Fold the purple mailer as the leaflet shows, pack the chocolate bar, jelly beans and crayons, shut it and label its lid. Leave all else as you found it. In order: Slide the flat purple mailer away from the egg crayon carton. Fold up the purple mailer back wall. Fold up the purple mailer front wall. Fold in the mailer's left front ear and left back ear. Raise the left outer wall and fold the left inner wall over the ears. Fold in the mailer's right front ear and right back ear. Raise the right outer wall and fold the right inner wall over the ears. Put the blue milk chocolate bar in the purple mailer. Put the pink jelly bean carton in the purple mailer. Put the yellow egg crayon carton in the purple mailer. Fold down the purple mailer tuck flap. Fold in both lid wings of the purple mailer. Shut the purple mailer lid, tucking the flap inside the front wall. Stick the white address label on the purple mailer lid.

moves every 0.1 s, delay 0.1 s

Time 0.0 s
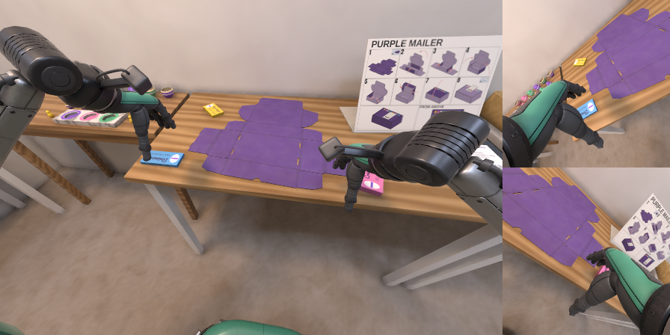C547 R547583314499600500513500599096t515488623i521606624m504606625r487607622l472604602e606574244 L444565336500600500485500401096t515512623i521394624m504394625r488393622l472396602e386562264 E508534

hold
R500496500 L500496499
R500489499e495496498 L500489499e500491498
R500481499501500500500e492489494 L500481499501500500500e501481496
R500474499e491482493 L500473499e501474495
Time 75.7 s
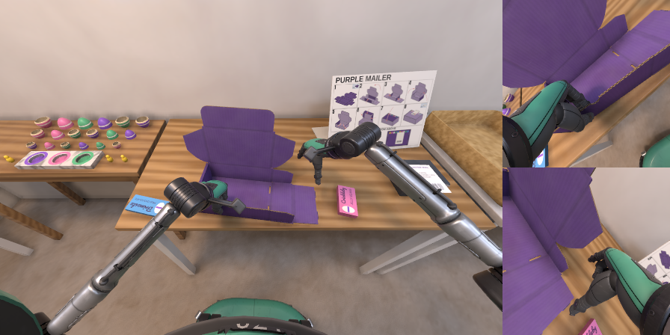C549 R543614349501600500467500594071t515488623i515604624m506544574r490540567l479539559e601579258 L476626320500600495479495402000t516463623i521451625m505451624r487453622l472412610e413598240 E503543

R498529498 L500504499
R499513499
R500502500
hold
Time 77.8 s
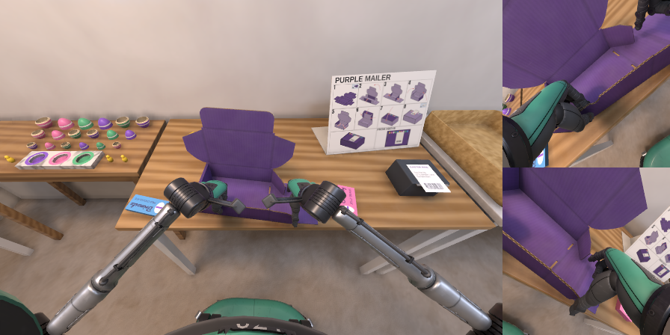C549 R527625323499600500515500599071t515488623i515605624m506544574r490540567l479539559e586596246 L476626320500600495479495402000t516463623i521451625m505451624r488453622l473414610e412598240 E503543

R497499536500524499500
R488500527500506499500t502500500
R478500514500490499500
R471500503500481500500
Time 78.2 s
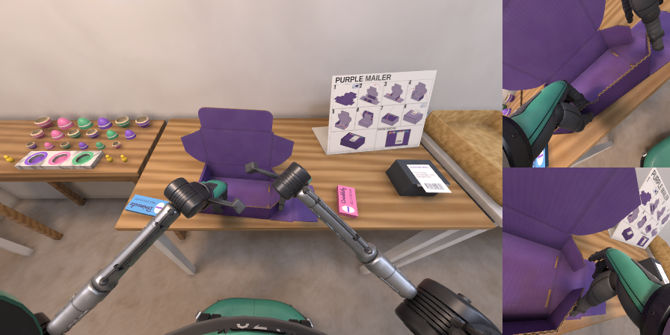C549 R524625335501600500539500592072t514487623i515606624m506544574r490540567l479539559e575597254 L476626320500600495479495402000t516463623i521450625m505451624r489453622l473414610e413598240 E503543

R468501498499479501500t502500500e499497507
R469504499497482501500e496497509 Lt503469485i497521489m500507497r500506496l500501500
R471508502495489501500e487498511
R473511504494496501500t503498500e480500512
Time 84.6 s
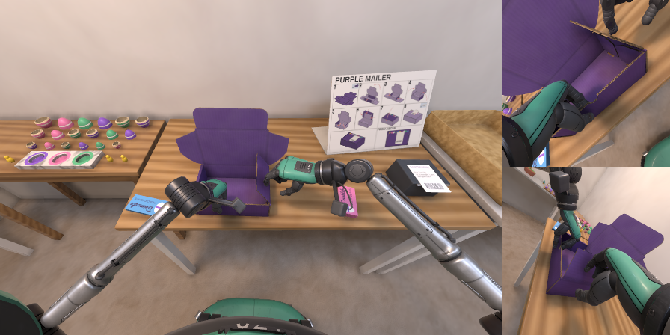C549 R513611329462591515414459531025t515517625i516571625m506543574r490540566l478539560e597588247 L476626320499600495479495402000t515464624i521451625m505452623r488455621l472418610e409596243 E503543

R491521502499497498500i499507501
R496521501499498496500i499506501
R500519501498499494500i500504501
R501516500498500494500i500502500
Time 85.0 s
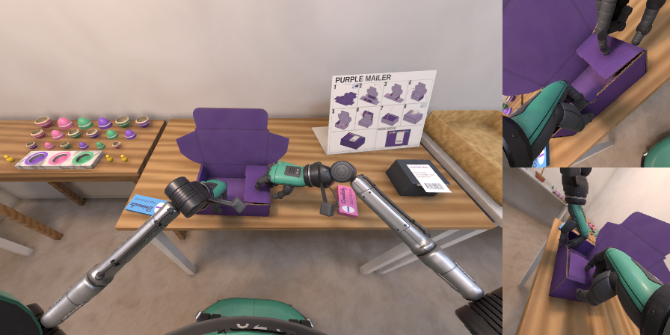C549 R510618329463592513412461527028t515518625i515578626m506543574r490540566l478539560e595589249 L476626320499600495479495402000t515463624i521451625m505452623r488455621l472418610e409596243 E503543

R502509501 Lt503468484i497523487m500505498
R501504500499501498500i500499500
Ri500498500
Ri500497500
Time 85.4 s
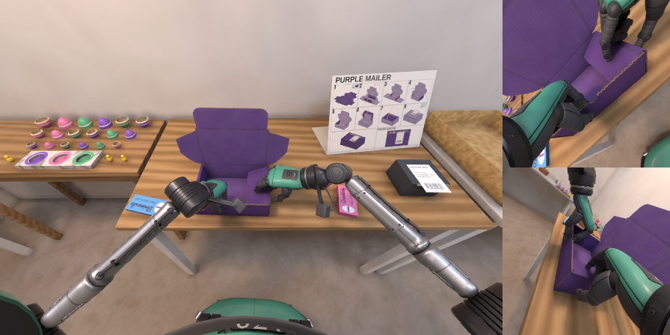C549 R510622329468594511410466528029t515517625i515580625m506543574r490540566l478539560e594589250 L476626320499600495479495402000t515463623i521451625m504452623r488455621l472418610e409596243 E503543

Rt500501500i501500500
R500502502498499494500t500507500
R499502503496498487500t500505500i500498500
R498502503495497483500t500506499i500491500m500500499r500500499l501500499
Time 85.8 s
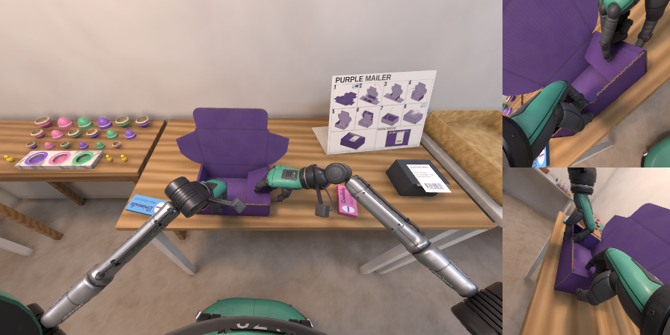C549 R510622329473596510408472527026t515521625i515581625m506543574r490540566l478539560e593588254 L476626320499600495479495402000t515463623i521451625m504452623r488455621l472418610e409596243 E503543

R498503503495497481500m500500498r500500498l501500498
R499504504495497481500i501493499m500500497
R499503504494497481500r500501498l500501498
R499503504494498481500
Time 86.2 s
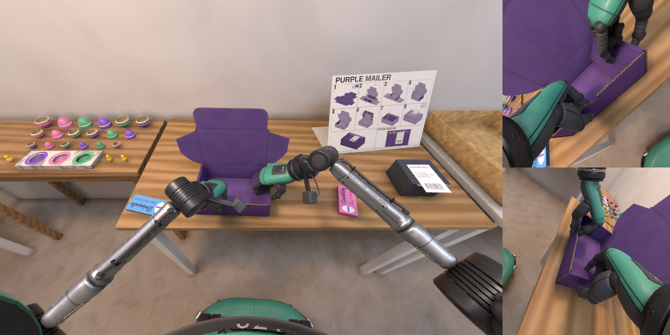C549 R510623330495600503403494524019t515525624i515574625m506543572r490540564l479539558e590586262 L476626320499600495479495402000t515463623i521451625m504452623r488455621l472418610e410596243 E503543

R498503503495498481500i500499500
R499502502497498486500
Rt500504499i500495500
hold
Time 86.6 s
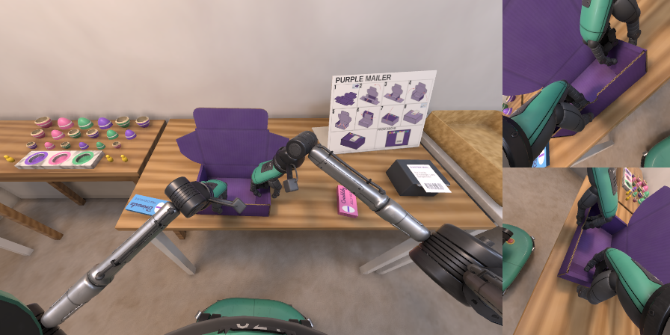C549 R510623331520598497404520520018t515525624i516573624m506543571r490541563l479540557e583582272 L476626320499600495479495402000t516463623i521451625m504452623r488455621l472418610e410596243 E503543

Rt500504500
Rt500503500i500495500
R501501501m500500499
Rt500503500i500494500
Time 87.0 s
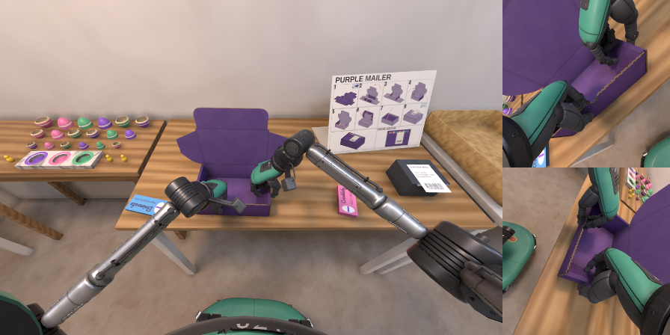C549 R510624331520598497404521520012t515530623i516571625m506543571r490541563l479540557e583582272 L476626320499600495479495402000t516463623i521451625m504452623r488455621l472418610e410596243 E503543

hold
Rt500503500i500494499
Rt500504500i500494499
Rt500504499
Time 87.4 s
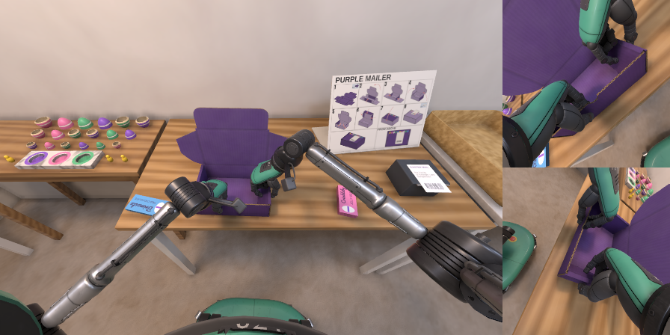C549 R510624331521598497404521520010t515531623i516569625m506543570r490541563l479540557e583582272 L476626320499600495479495402000t516463623i521451625m504452623r488455621l472418610e410596243 E503543

Rt500505499i500493499
Rt501506498i501491498
Rt501507498i501490498r500500499l500500499
Rt501508498i501490498
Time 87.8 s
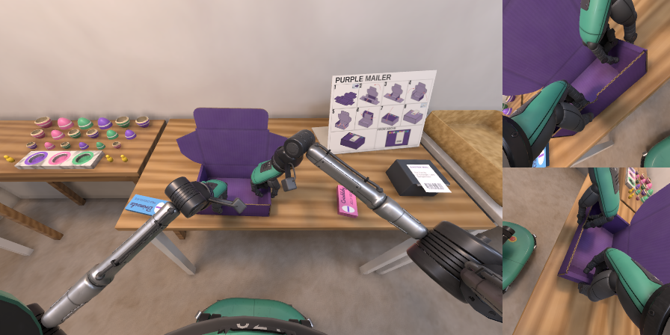C549 R510624331520598497404521520009t515532623i515568625m506543570r490541563l479540557e583582272 L476626320499600495479495402000t516463623i521451625m504452623r488455621l472418610e409596243 E503543

Rt500509498i501489497m500500499r500500498 Lt504468484i497524487r500501500
R500500500t500511497i501489497m500500497r500501497l501500498
Rt501512497i502488497l501501498
Rt501513496i502488497m500500497r500501497l501501498
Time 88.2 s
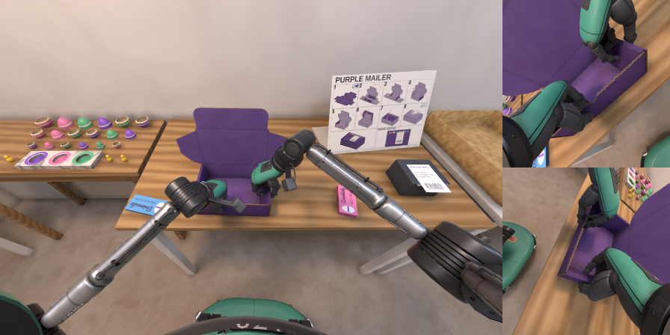C549 R510624331520598497404521520006t515533623i515565625m506543569r490541561l478540556e583582272 L476626320499600495479495402000t516463623i521451625m504452623r488455621l472418610e409596243 E503543

Rt502514495i502486496m500500497r500501497l500501498
Rt502516495i502485496l500500498
Rm500501498r500501498l500500498
hold
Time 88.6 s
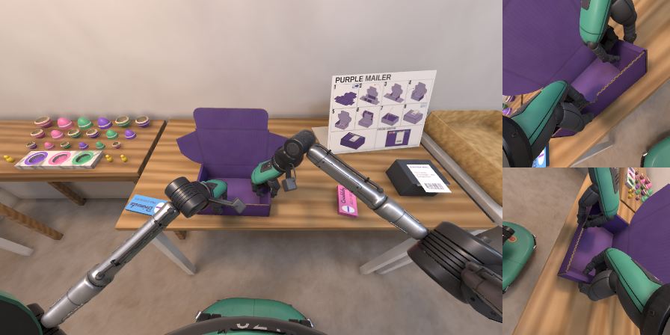C549 R510624331520598497404520520006t515533624i516564625m506544565r490542557l478541552e583582272 L476626320499600495479495402000t516463623i521451625m504452623r488455621l472418610e409596243 E503543

hold
Rm500501498r499501499l500501499
hold
Rt502518494i502484495
Rt502521492i502480493
Rt503525490i503477491
Rt503526489i504476490
Rt503525490i504477491
